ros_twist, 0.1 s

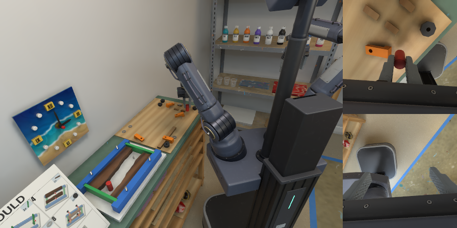R 313 -318 1135, 0 0 -100, 0 -100 0, 110. L 424 251 941, 0 0 -100, -13 -99 0, 20. Base. Camera -590 507 1591, 82 -12 -56, -20 -98 -7

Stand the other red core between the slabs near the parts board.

right_twist: {linear: {x: 0.000, y: 0.000, z: 0.000}, angular: {x: 0.00, y: 0.00, z: 0.00}}
right_gripper: {position: 0.110}
left_twist: {linear: {x: -0.152, y: 0.175, z: 0.026}, angular: {x: 0.00, y: -0.03, z: 0.29}}
left_gripper: {position: 0.000}
cmd_vel: {linear: {x: 0.000, y: 0.000}, angular: {z: 0.00}}
